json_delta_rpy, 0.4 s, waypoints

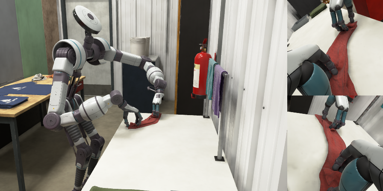R 535 -139 823, 2 2 -100, 67 75 3, 46, tips 21 27 153, 30 93 154, 6 94 154. L 619 134 823, 0 -3 -100, -27 96 -3, 58, tips 21 -15 153, 30 -93 154, 6 -93 154. Base. Camera 1280 -1706 1502, -37 89 -26, 92 39 0

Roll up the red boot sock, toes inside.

{"right": {"position": {"x": -2.9, "y": -3.4, "z": 0.0}, "rotation": {"roll": 0.5, "pitch": -0.5, "yaw": -0.1}, "grip": 0.52, "thumb": {"thumb_x": 0.2, "thumb_y": -9.8, "thumb_z": 0.0}, "index": {"index_x": 0.1, "index_y": 10.2, "index_z": 0.1}, "middle": {"middle_x": 0.0, "middle_y": 5.3, "middle_z": 1.1}}, "left": {"position": {"x": -2.3, "y": 5.5, "z": -2.0}, "rotation": {"roll": 0.0, "pitch": -0.3, "yaw": 0.3}, "grip": 0.58, "thumb": {"thumb_x": -0.1, "thumb_y": 3.7, "thumb_z": 0.0}, "index": {"index_x": 0.0, "index_y": -8.1, "index_z": 0.0}, "middle": {"middle_x": 0.0, "middle_y": -7.1, "middle_z": 0.0}}, "base": {"forward": 0.0, "left": 0.2, "turn_left": 0.0}}
